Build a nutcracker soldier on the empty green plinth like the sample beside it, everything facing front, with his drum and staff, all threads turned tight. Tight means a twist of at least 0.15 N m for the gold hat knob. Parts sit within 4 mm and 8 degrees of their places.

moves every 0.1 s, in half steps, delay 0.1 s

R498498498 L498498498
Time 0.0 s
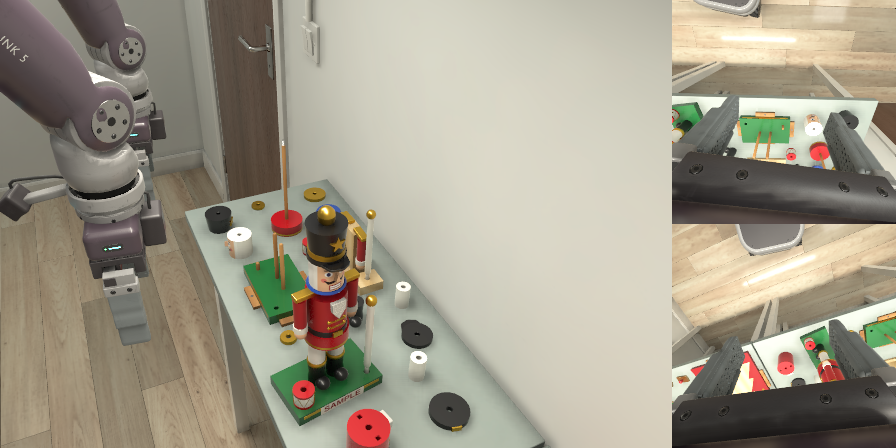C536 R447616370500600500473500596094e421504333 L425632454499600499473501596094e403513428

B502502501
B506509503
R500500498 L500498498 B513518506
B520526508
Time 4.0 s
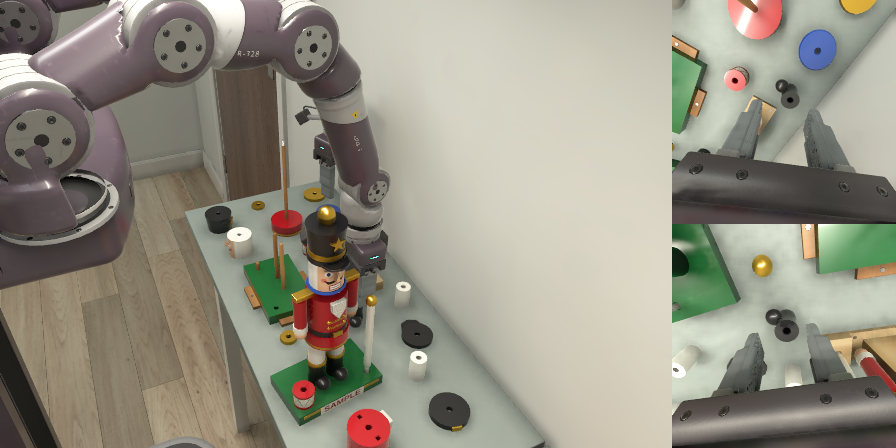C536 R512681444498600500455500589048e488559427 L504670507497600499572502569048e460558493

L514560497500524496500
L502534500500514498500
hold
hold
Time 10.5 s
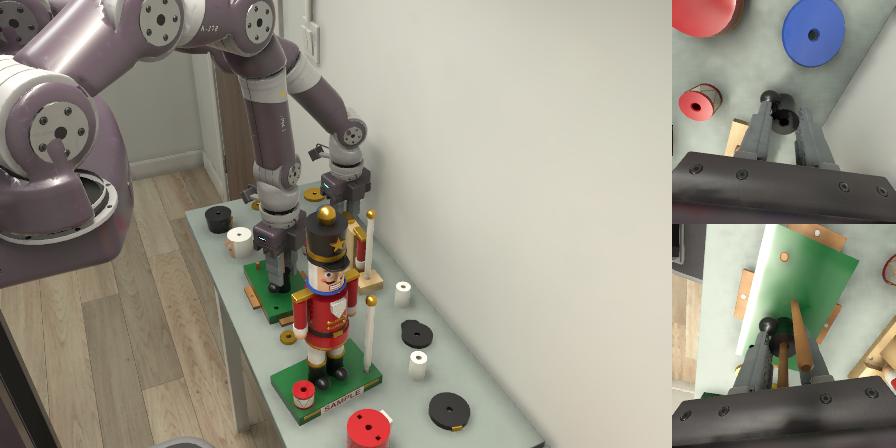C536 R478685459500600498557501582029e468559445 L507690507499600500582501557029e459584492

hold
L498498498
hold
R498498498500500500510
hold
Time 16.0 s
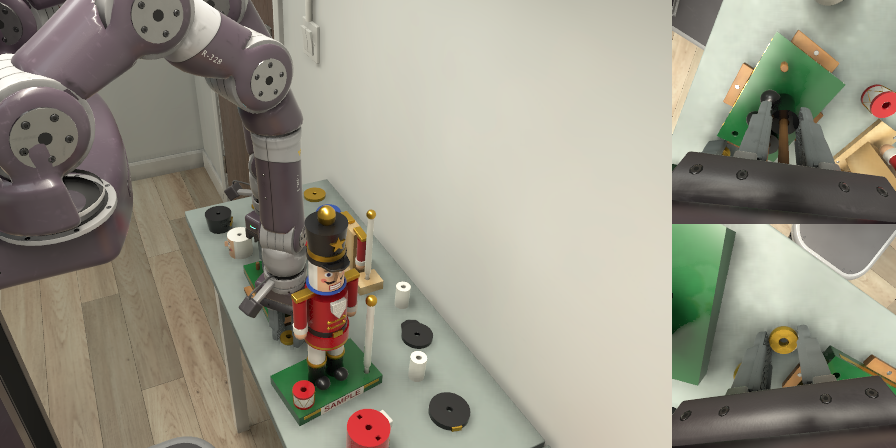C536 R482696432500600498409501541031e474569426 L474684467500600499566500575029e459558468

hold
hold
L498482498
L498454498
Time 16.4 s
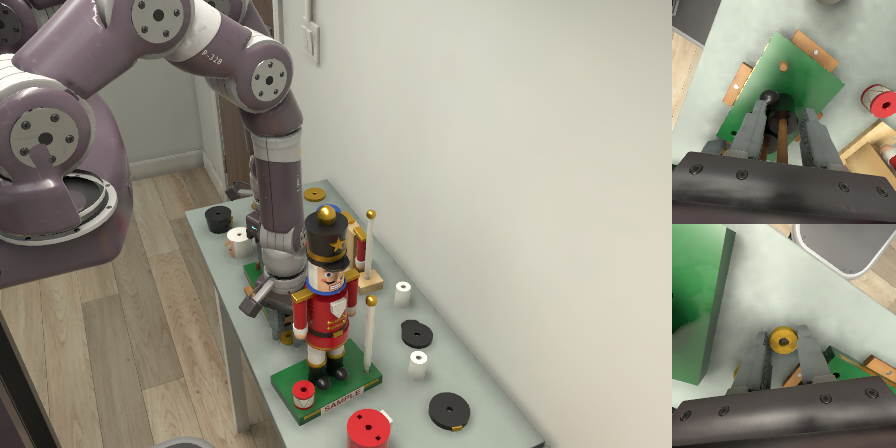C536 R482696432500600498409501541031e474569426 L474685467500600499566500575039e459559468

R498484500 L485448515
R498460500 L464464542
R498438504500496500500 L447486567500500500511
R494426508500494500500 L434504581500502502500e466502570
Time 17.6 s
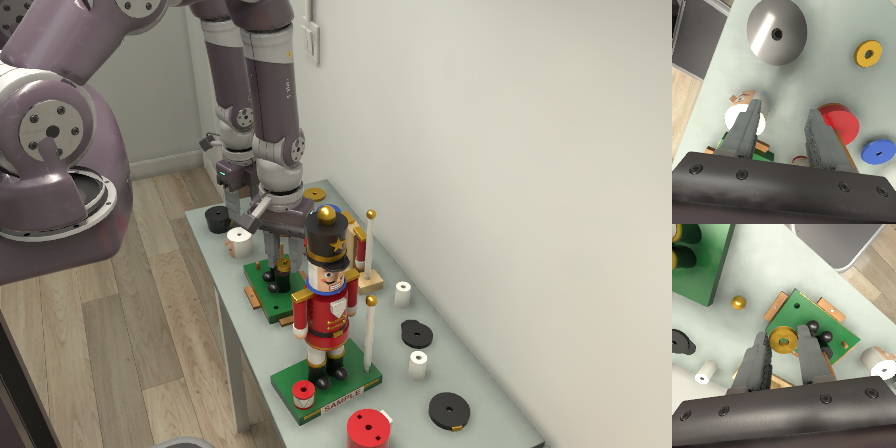C536 R481665447501600498405501532031e471538436 L455681507500600498568502573050e442555500

R490474543502496502500 L503506560
R492488540500496502500 L508508578502502500500
R494502536500496502500 L511512596
R495506522500496500500 L510522584
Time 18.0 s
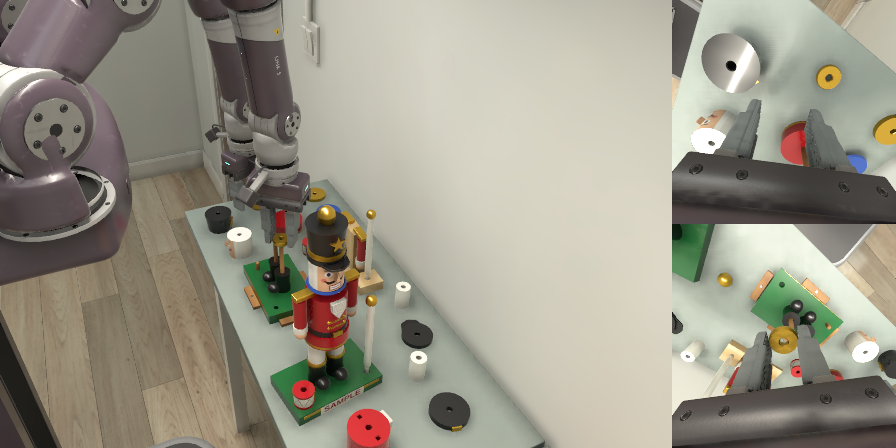C536 R479660456500600499404500528031e467535440 L456683521500600499569501573050e440558510

L507530556502502500500
R498500496502500500500 L501522524
hold
L500498498
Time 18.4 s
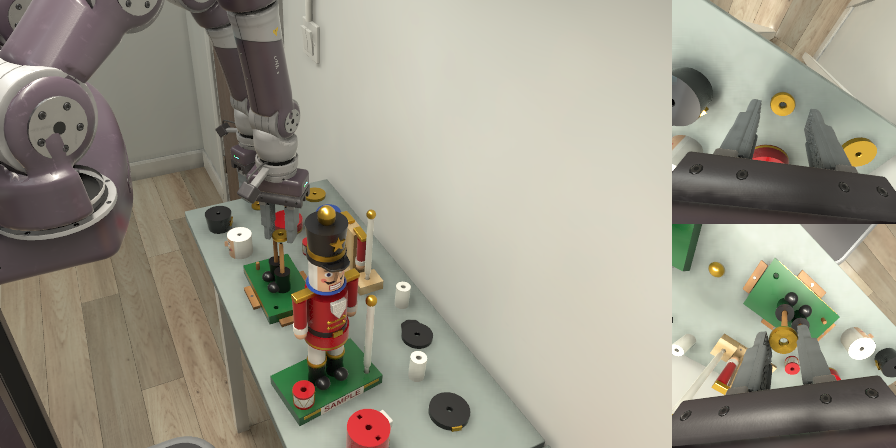C536 R478661459500600499404500527031e466536441 L457689534500600498570501572050e438566516

hold
hold
hold
L500498496
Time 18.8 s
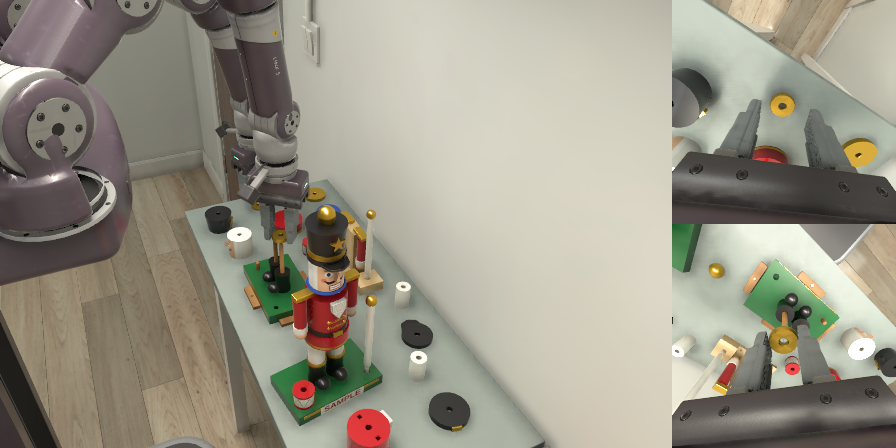C536 R478661459500600499404500527031e466536441 L457689534500600499570501572050e438566516

hold
R500498496
hold
L500498498
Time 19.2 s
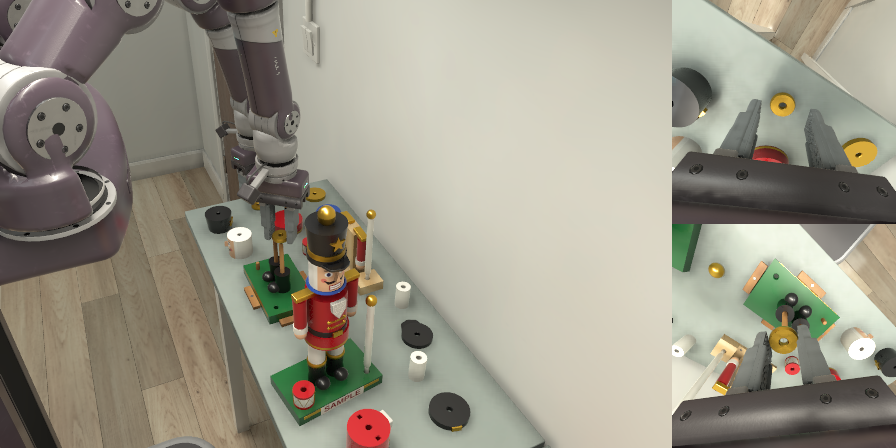C536 R478661459500600499404500527031e466536441 L457689534500600499570501572050e438566516

hold
R500504498 L500504496
R498512502500500498500 L500516496502498502500
R498518502500500496500 L500526496
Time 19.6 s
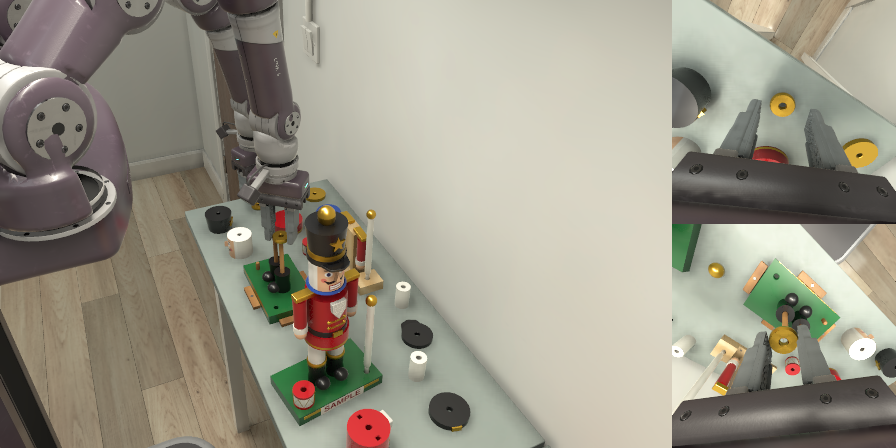C536 R478662459500600499404500527031e466537441 L458690534500600499569501572050e438567516

R498516500 L500526496502500502500
R498514498 L498522496
R500514498 L498514496
R500520498 L498506498
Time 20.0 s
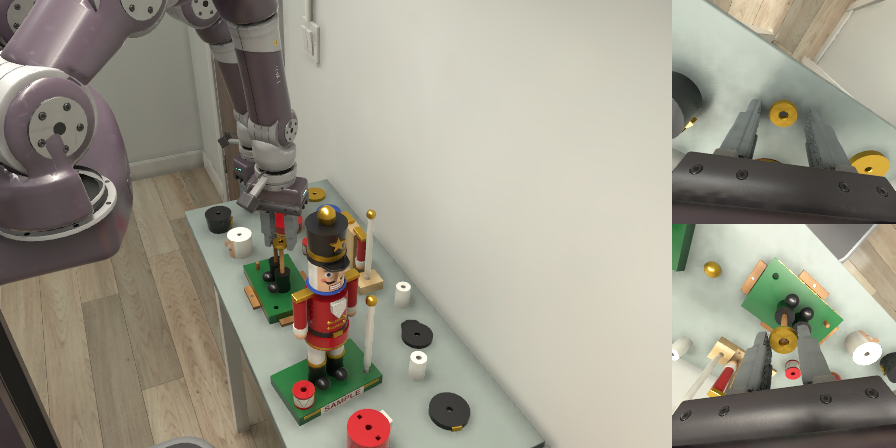C536 R478666460501600499404502527031e466540443 L458696533498600500569501572050e439573516

R500534498 L500502498
R500548498 L500500498500500500477
R500556498 L500498498
R500550498
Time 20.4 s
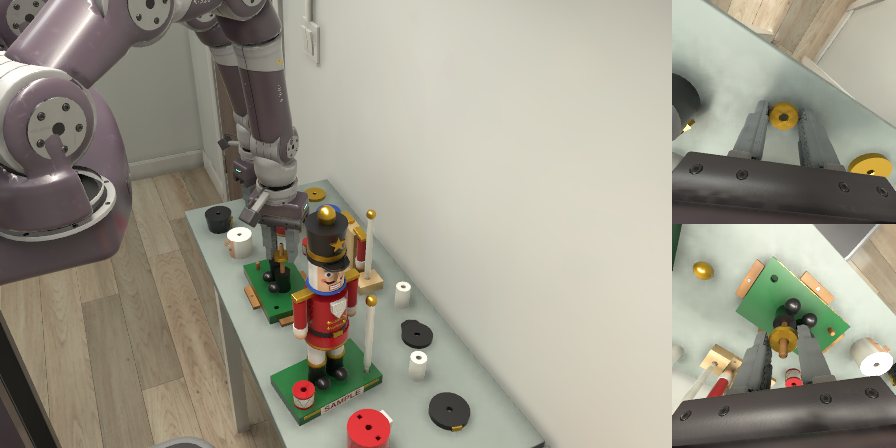C536 R478673460501600499404502527031e467547445 L458696533498600500569501572035e439574516

R498536498
R498520498
hold
hold
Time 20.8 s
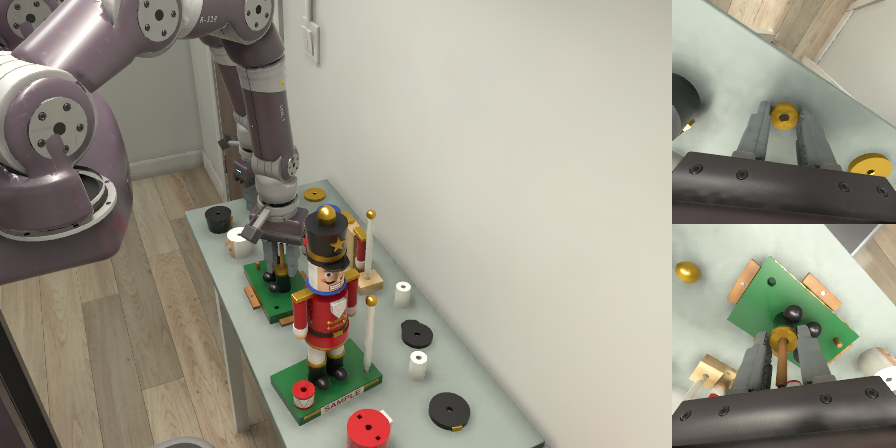C536 R478681460501600499404501527031e468555446 L458696533498600500569501572031e439574516

hold
R500500498500500500510
L500494498
R498502496 L497474486
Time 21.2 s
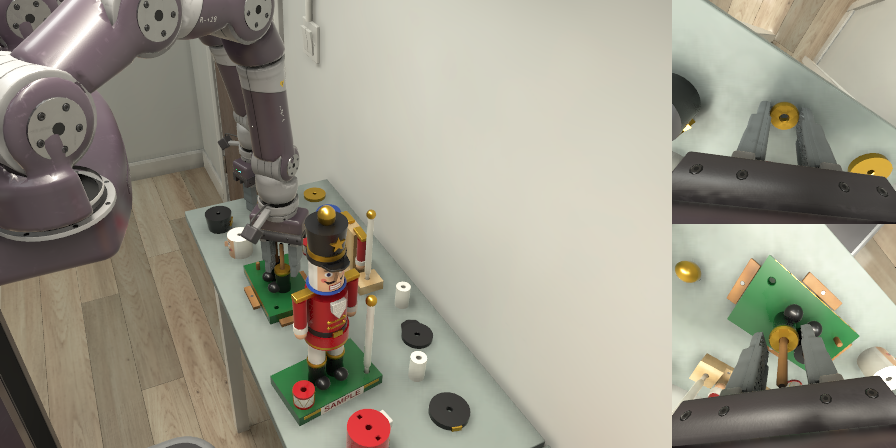C536 R478681460501600500404501527041e468555446 L458696533498600500569501572031e439574516

R498496496 L494454466502502500500
R498472496 L491448434500506500500
R500442496 L487452409500508500500
R504420494 L485454397500508500500
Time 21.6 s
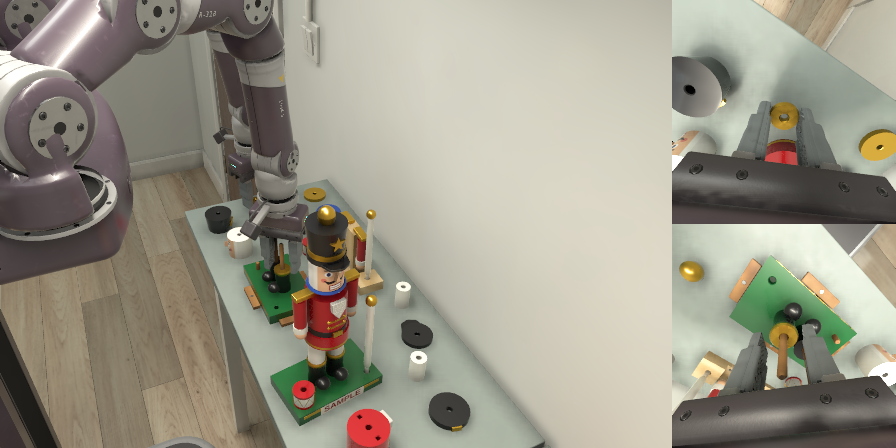C536 R478677460501600500404501527041e468553445 L457688524499600501571500570031e440565512

R512410491 L486452393498508500500
R529414486 L495452394498508500500
R549424479498498502505 L503452394498506500500
R575442470 L515452397498506500500
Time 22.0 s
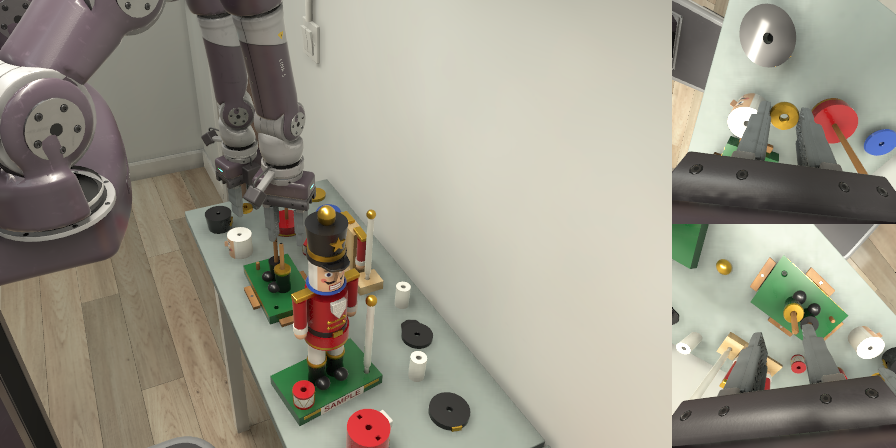C536 R483660458501600500404501526041e467537440 L455678503499600502575500566031e442553498

R594458463 L527450398498508502500
R604480457500500500500 L539450404500508502500
R608496452 L549450407500508500500
R601512447 L556450413498508500500
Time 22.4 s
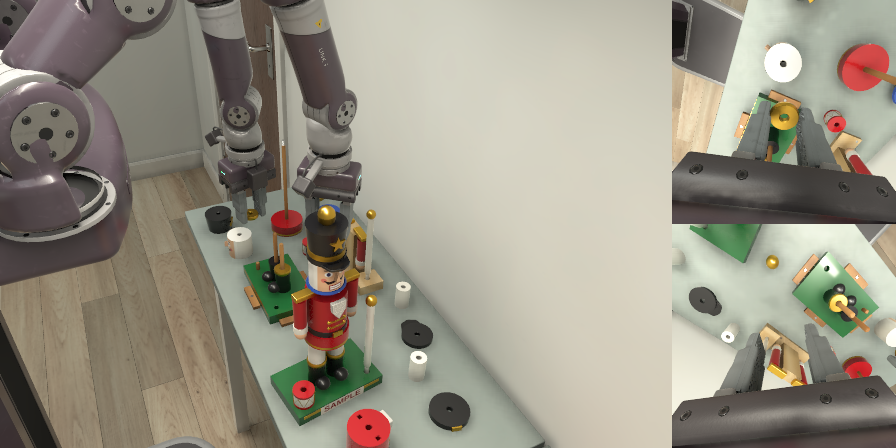C536 R502653451500600500403500526046e477532430 L462667483499600503578499562031e444543481

R597522441 L556452419498508500500
R587534433 L547474438498506500500
R574544428 L532498458498504500500
R562556423500498500500 L517506477
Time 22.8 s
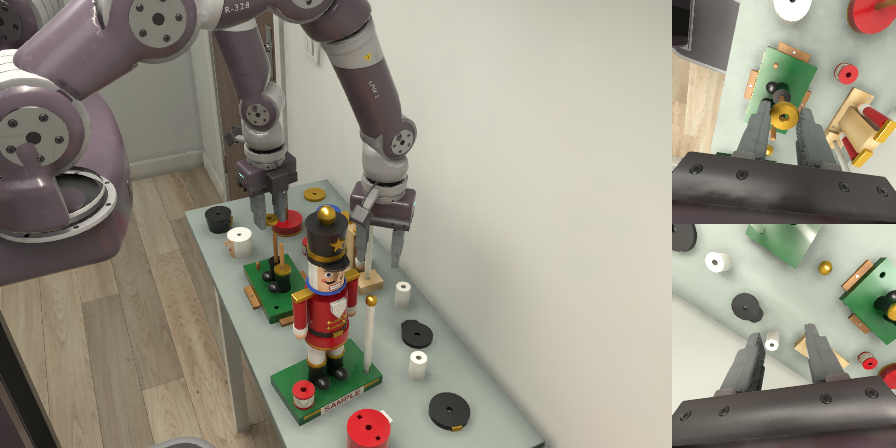C536 R522658438500600500403500525046e488540421 L473660469499600502581500558031e446538469

R552564419 L506502492498502498500
R542568418
R534568420
R524558431
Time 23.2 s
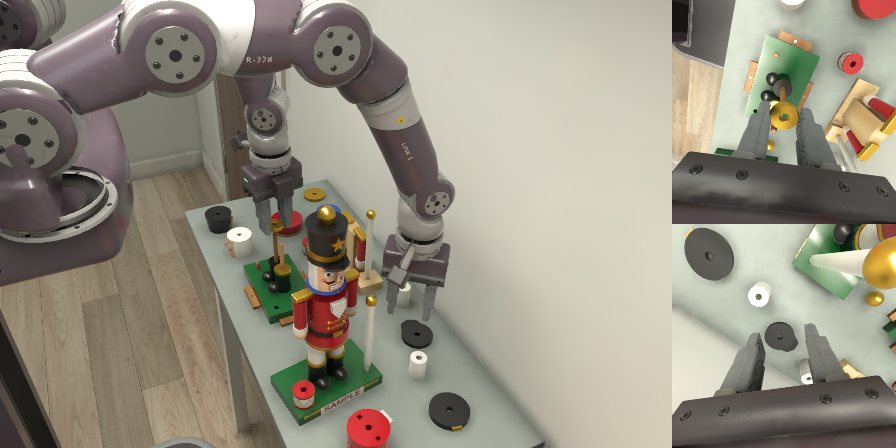C536 R533672421499600500403499525046e498553410 L475661467499600501582500557031e447539467

R517542449
R509524472
hold
hold
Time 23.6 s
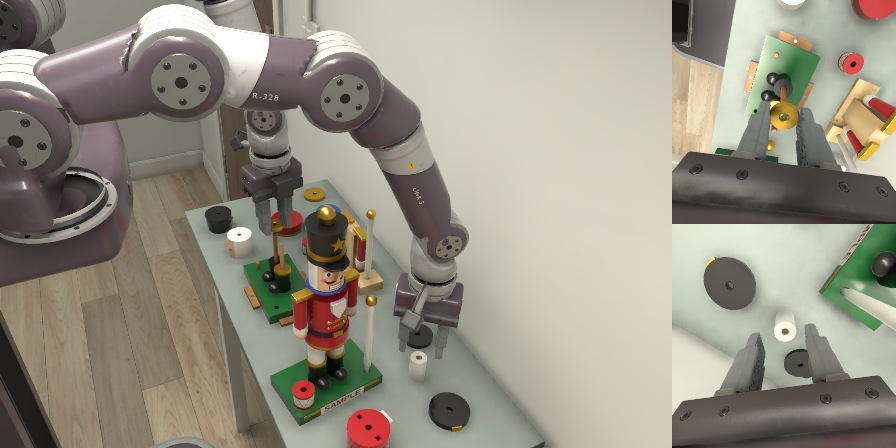C536 R537680412499600500403499525046e501563402 L475661467499600501582500557031e447539467

hold
hold
hold
R498498502 L496498502
hold
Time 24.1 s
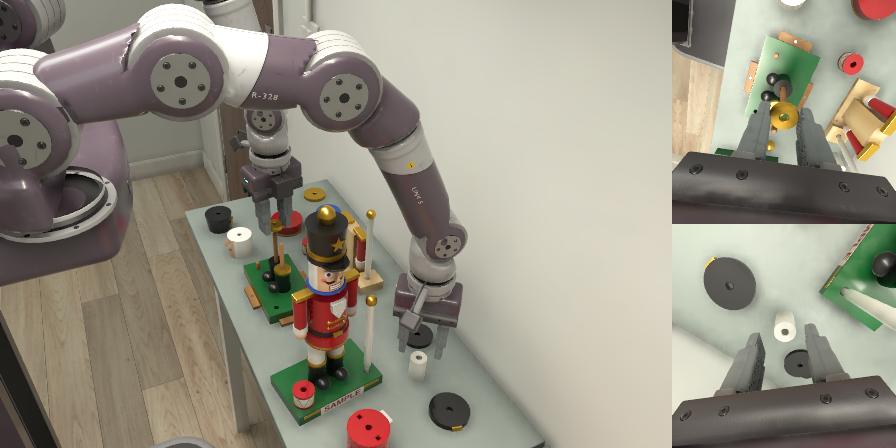C536 R537680412499600500403500525046e501563403 L474661467499600501582500557031e447539467

R496496502
hold
hold
R498518502 L498508500498500500500
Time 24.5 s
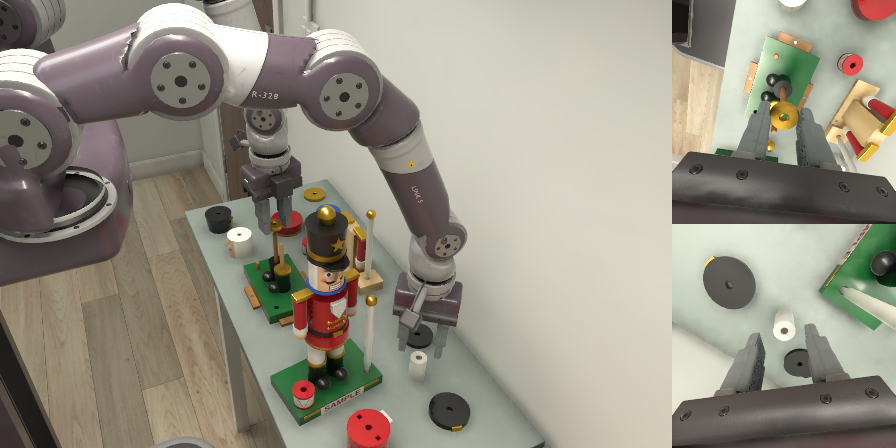C536 R537680412500600500403500525046e501563403 L474661467499600501582500557031e447539467

R498536504 L498518498496500500500
R498544504 L498522498
R500538502 L500520500
R498530500 L496526500
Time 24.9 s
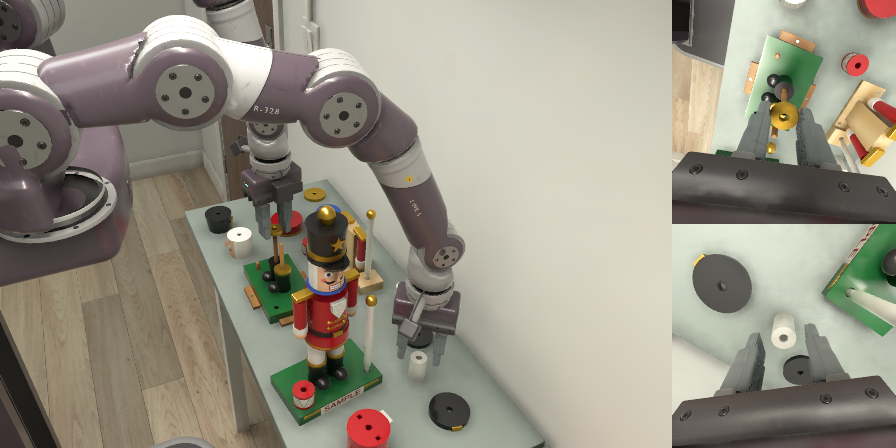C536 R537686413499600500403499525046e501569403 L474664467499600500582501557031e448542468

R498518500 L498534500
R498508500 L498552500
R498502500500500498477 L498562502
R498498500 L498554502
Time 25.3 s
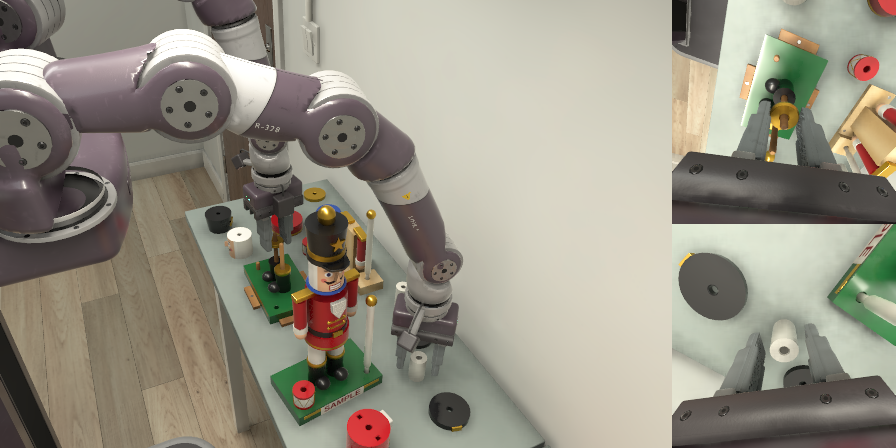C536 R537691413499600500403499525046e500575403 L474672467499600500582501557031e451549468

L498534500
L498514500
hold
R498498500498500500496
